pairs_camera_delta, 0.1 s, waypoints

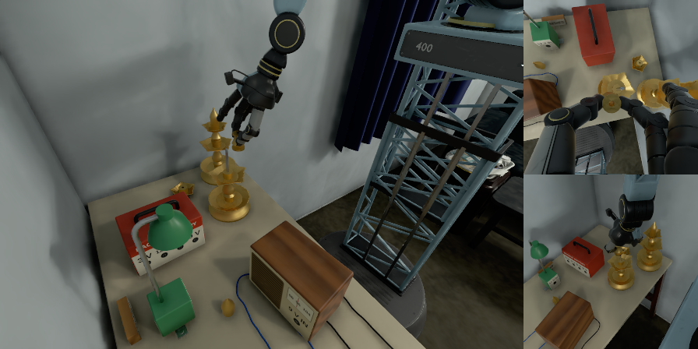R -64 -114 717, -44 77 47, -35 -63 69, 17, tips 0 -21 175, 30 95 176, 0 19 178, -30 94 176. Camera 1415, 4 -79 -61

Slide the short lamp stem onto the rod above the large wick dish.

position x=-31 y=-8 z=+16 grip=-14 thumb thumb_x=+0 thumb_y=+10 thumb_z=-4 index index_x=+0 index_y=+1 index_z=-1 middle middle_x=+0 middle_y=-17 middle_z=-7 ring ring_x=+0 ring_y=+1 ring_z=-1
